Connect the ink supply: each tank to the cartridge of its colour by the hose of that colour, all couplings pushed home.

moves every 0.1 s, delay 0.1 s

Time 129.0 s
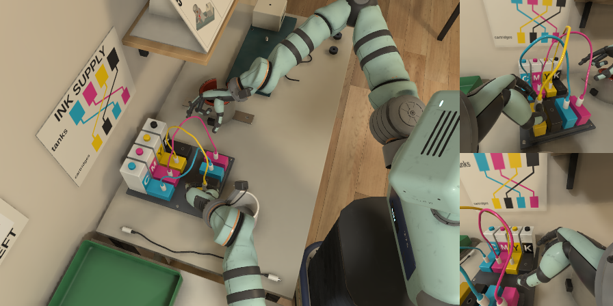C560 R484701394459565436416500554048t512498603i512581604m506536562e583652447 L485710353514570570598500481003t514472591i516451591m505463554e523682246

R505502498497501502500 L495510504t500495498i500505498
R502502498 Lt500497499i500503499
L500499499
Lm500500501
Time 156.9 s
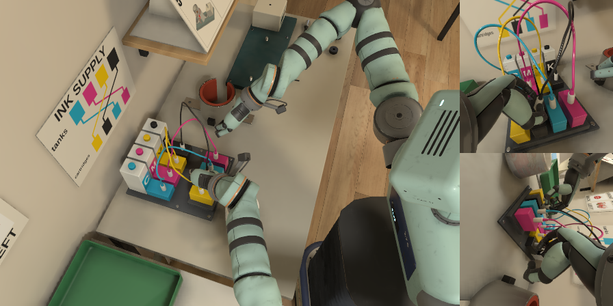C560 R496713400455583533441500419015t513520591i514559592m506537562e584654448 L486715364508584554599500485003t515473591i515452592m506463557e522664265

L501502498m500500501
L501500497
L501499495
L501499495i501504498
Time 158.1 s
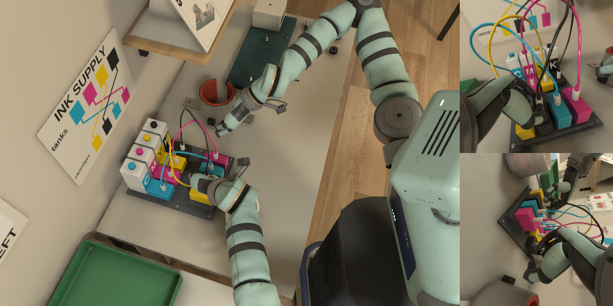C560 R496713400455583533441500419015t513520591i514559592m506537562e584654448 L486716361508584554599500485002t515472591i516452592m506463557e522665262

hold
L501500499
L501502499m500500499
L501503499
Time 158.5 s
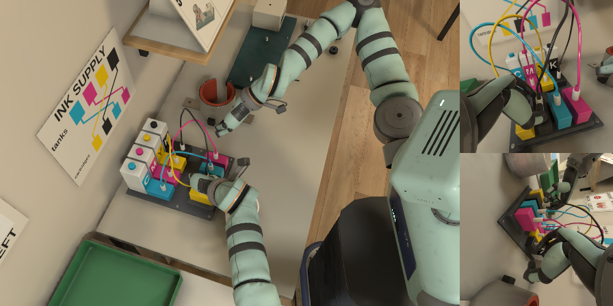C560 R496713400455583533441500419015t513520591i514559592m506537562e584654448 L486716361508584554599500485002t515472590i516452592m506463556e522665262

L501503499i501505498
L502502500t500496499m500500499
hold
Lm500500499
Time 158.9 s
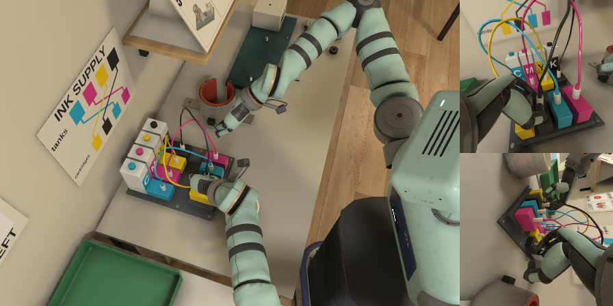C560 R496713400455583533441500419015t513520591i514559592m506537562e584654448 L486717361508584554599500485002t515472590i516452592m506463555e522665262

hold
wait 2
L502500502i500504498
hold
L502500503
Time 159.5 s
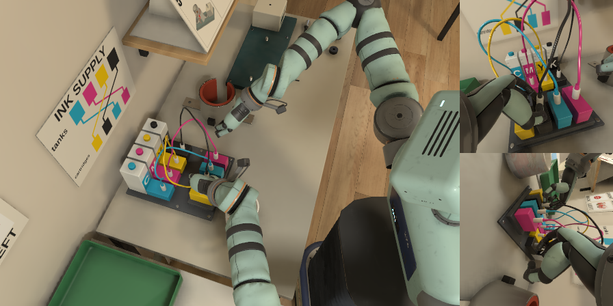C560 R496713400455583533441500419015t513520591i514559592m506537562e584654448 L486717361508584554599500485002t515472590i516452592m506463555e522665263

hold
hold
Li501505498
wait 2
Li501503499m500500501
Lt501498499i500500499m500500505
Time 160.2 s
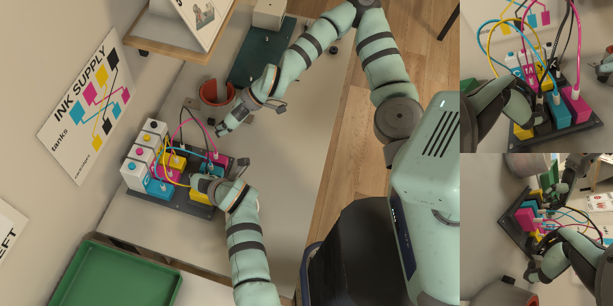C560 R496713400455583533441500419015t513520591i514559592m506537562e584654448 L486717362508584554599500485002t514472590i516452592m506463555e522665263

Lt500499500i499498500m500501507
L502499502i499498500m499501507
Lm499500505
Lt501499501m499499503
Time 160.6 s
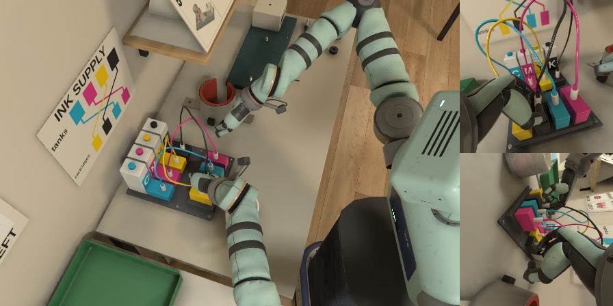C560 R496713400455583533441500419015t513520591i514559592m506537562e584654448 L486717362508584554599500485003t514472590i515449592m505464562e522666264

Lt501498500i500502499m500499501
Lt501494497i501506497m500500498
Lt501492496i501508496
Lt501495498i501505498m500500497
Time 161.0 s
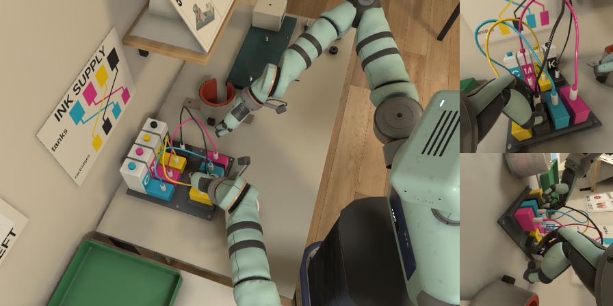C560 R496713400455583533441500419015t513520591i514559592m506537562e584654448 L486717362508584554599500485002t514471590i515450591m505464562e522666264

Li501504498m500500497
hold
Lm500500497
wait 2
L501499498t501493497i501506497m500500497
L501499496t501491496i501508496
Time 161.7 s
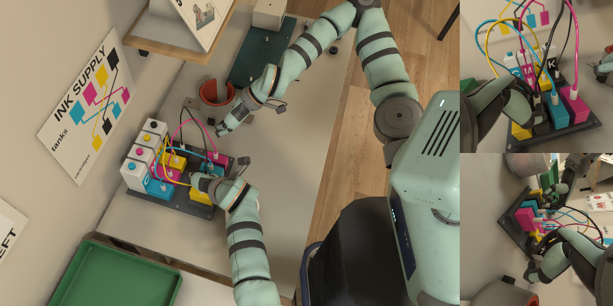C560 R496713400455583533441500419015t513520591i514559592m506537562e584654448 L486717362508584554599500485002t514471590i515450591m505463557e522666263

L501500497
L501501498t501490495i501510495m500500498
L501503498t501488494i502511494m500499498
L501504498t502486492i503513492
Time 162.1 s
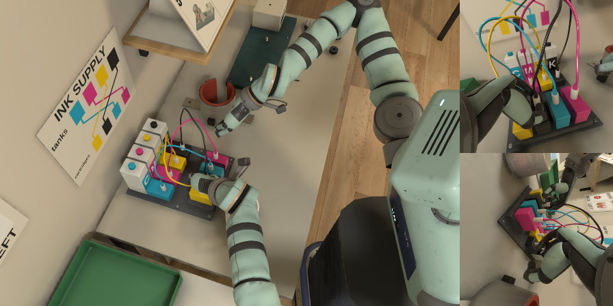C560 R496713400455583533441500419015t513520591i514559592m506537562e584654448 L486717362508584554599500485002t515471590i515450591m505463554e522666263

L501505499t501484491i503515491
L502506500t502482490i504516490
L502507500t501481488i504518489
L501508500
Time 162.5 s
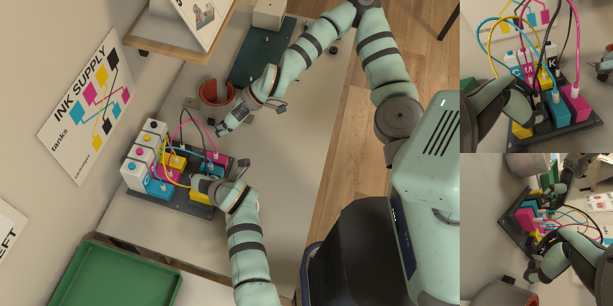C560 R496713400455583533441500419015t513520591i514559592m506537562e584654448 L486718362508584554599500485002t516471590i515450591m505462553e522667263

L501507500
hold
hold
L501502499t500483489i503516490
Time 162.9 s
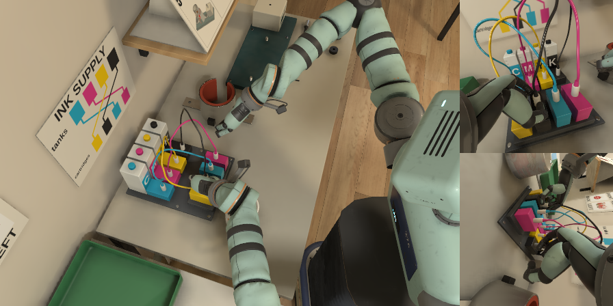C560 R496713400455583533441500419015t513520591i514559592m506537562e584655448 L486719362508584554599500485002t517471590i515451591m505462553e522667263

L501499499t499491495i502508496m500501504
L501499499t498502499i500498499m500500505
L501498499t498505500i499494500m500502507
L501494499t497506500i498493501m500500506
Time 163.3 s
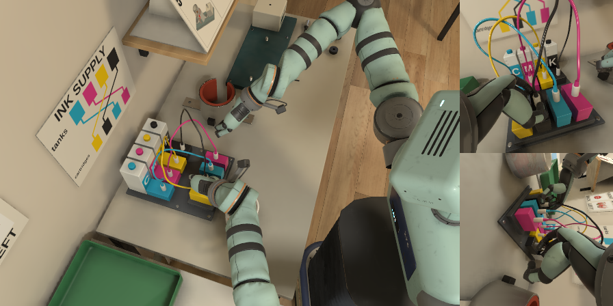C560 R496713400455583533441500419015t513520591i514559592m506537562e584655448 L486719362508584554599500485003t516472590i516450591m505463557e522667263

L501489499
L501487498t499502500i499499500
L501487498m500500501
L501491499t500499500i500501500e501492501
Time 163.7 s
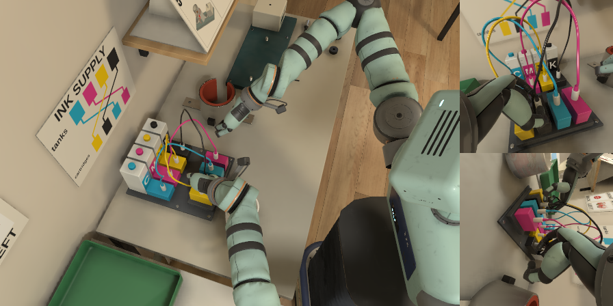C560 R496713400455583533441500419015t513520591i514559592m506537562e584654448 L486715361508584554599500485010t514477590i514444592m505463562e522664262

Le500497503
hold
Lt500498500i500503500
Lt501496500i501505500
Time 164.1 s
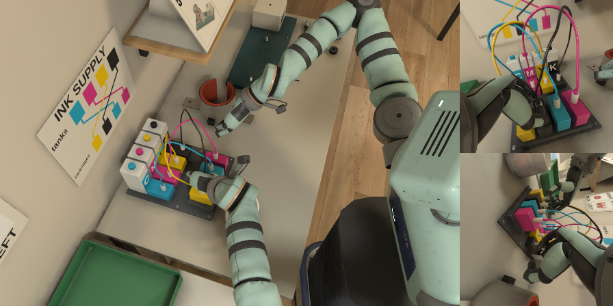C560 R496713400455583533441500419015t513520591i514559592m506537562e584655448 L485714361508584554599500485009t514476590i514445592m505464562e522663262

Li501505500
Lt500497500i500505500
Lt500498500i500505500
Li501505500
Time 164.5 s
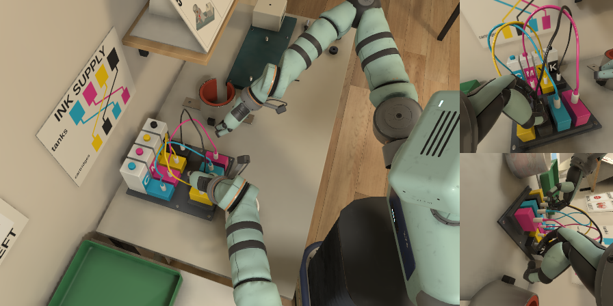C560 R496713400455583533441500419015t513520591i514559592m506537562e584655448 L486714361508584554599500485003t515472590i515450592m505464562e522663262

Lt500501500
Lt501495497i502507496m500500499
Lt501487492i502513490m500500497
Lt502481488i503517486
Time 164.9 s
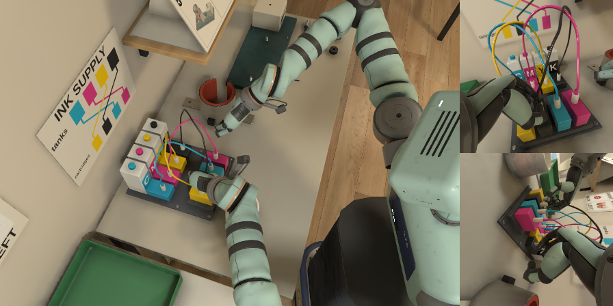C560 R496713400455583533441500419015t513520591i514559592m506537562e584655448 L485714361508584554599500485002t515473591i516453592m505464562e522663262

Lm500500497
Lt502480488i503519486m500500497
hold
Lm500500497
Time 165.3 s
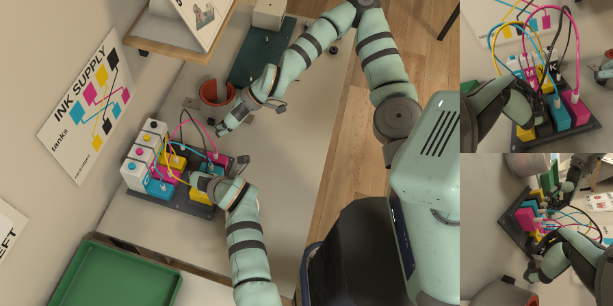C560 R496713400455583533441500419015t513520591i514559592m506537562e585655448 L485714361508584554599500485002t515472591i516453593m505464558e522663262

L502499498
L502500498
L501502499t503479487m500500498
L501503499
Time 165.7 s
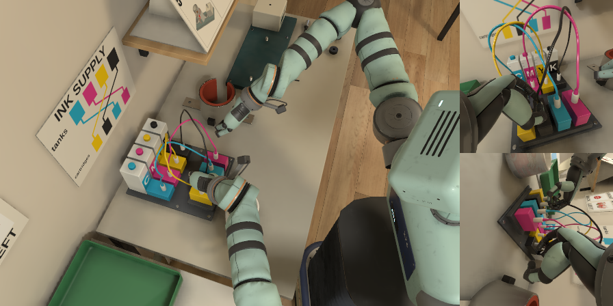C560 R496713400455583533441500419015t513520591i514559592m506537562e584655448 L486714361508584554599500485002t515473591i516453593m505464555e522663262

L502505499
L502506500m500499499
L502508500
hold
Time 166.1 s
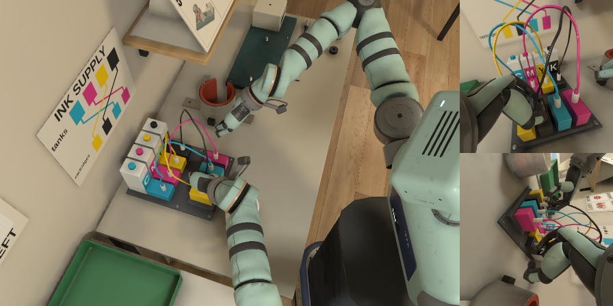C560 R496713400455583533441500419015t513520591i514559592m506537562e584655448 L486714361508584554599500485002t516473591i516453592m505463554e522664262

hold
hold
L501502500t502481489i504518488
L501499499t500490494i501508494m500501503
Lt499501500i499495499m500501507
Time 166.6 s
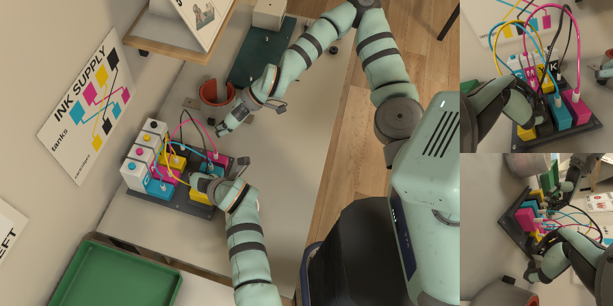C560 R496713400455583533441500419015t513520591i514559592m506537562e584655448 L485714361508584554599500485002t515473591i515453592m505463553e522664262

L502498499t499505500i499490500m500501507
L501492497t499507500i499489500m500500505
R503497499 L500486494i499493500m500499503
R508493500499501500500 L500482490t500502500i500498500
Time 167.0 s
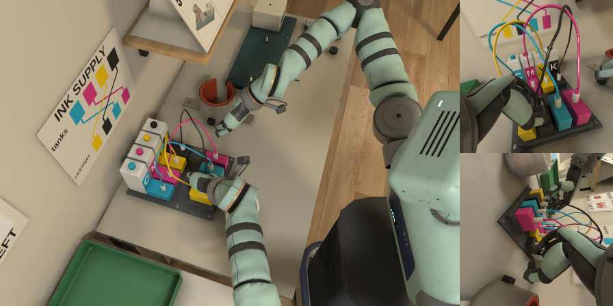C560 R496713400455583533441500419015t513520591i514559592m506537562e585654448 L485712360508584554599500485011t515477591i514444592m505464561e522662261

R514488501499503499500t500497500i499502500 L502478487
R520484502499504498500t500492500i499508499 L506473480499501500500m500500501
R524482504498505497500t500489503i499513503 L511470472
R524480505498505497500t499485508i499517509 L517471467498502500500e509477470
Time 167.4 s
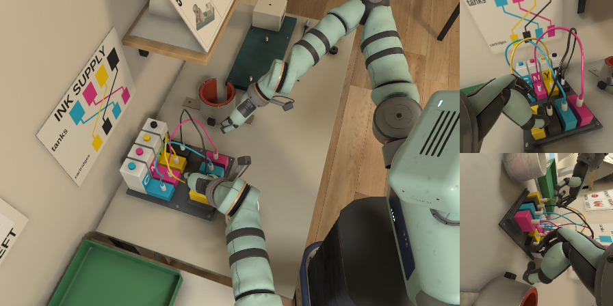C560 R503708401458584534437500422022t513515591i513563592m506537562e594651448 L487702353508584553599500484013t515478591i514443592m505463562e524654252

R522479505498505498500t499484512i499518513 L522473465497504500500t499503500i499497500e513474467
R520480507498505498500t500482510i500516508 L523475464496504500500t499508501i499492500e514479466
R519479508498505498500t501487505 L523478464496503500500t498512501i498487501
R517481508498504498500t500493501 L521484469497503500500t499515507i499484508
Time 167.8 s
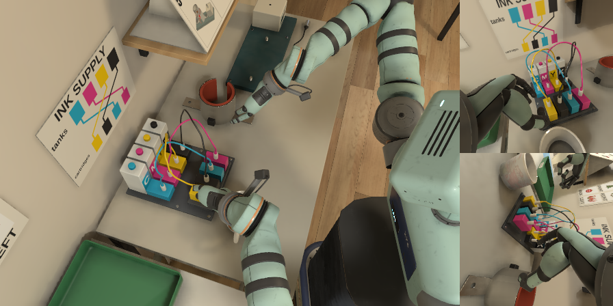C560 R513700404464587534431499427054t513495604i512586604m506537562e606648446 L496691338510586549598500480020t514483591i514438592m505463562e530645236

R513483507499503498500t499497499 L517487475497503500500t499516511i499483513
R510488506499503498500 L512491482t499518511i500483510
R506491504t500499500 L508494488498501499500t502516506
R503495502 L504496493499501500500t500509502i501495500
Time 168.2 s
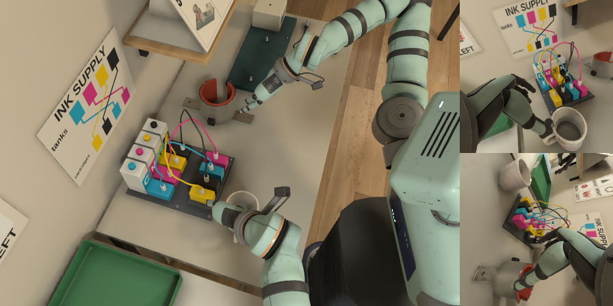C560 R518694408467588534428500431059t512491603i513588604m506537562e612646445 L502686328511588546597500477052t513503603i512415604m505463562e535642229

Lt500504500
L501499499i500499500
hold
hold
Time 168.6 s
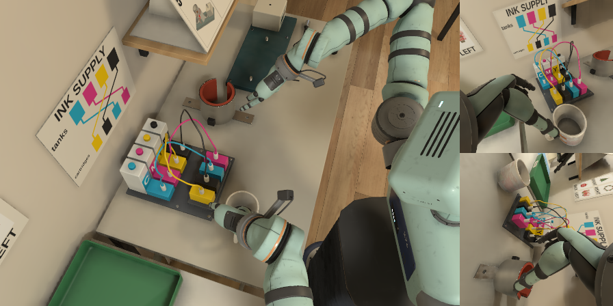C560 R518693408468588534428500431059t513490603i513588604m506537562e613646444 L503686327511588546597500477060t513510603i513412604m505463562e535642228

hold
hold
hold
R501498499
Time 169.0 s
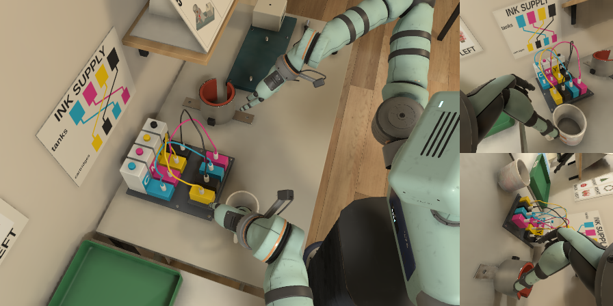C560 R518693408468588534428500431059t513490603i513588604m506537562e613646444 L503686327511588546597500477060t513510603i513412604m505463562e535642228

hold
hold
hold
hold
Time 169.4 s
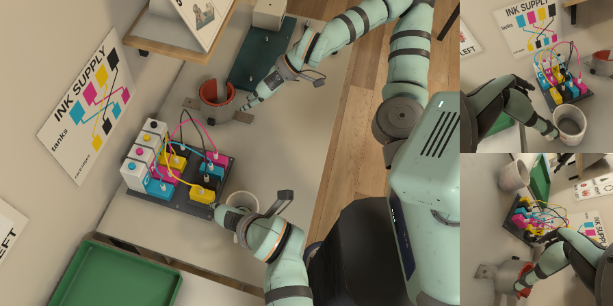C560 R518693408468588534428500431059t513490603i513588604m506537562e613646444 L503686327511588546597500477060t513510603i513412604m505463562e535642228

hold
hold
hold
hold
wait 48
done
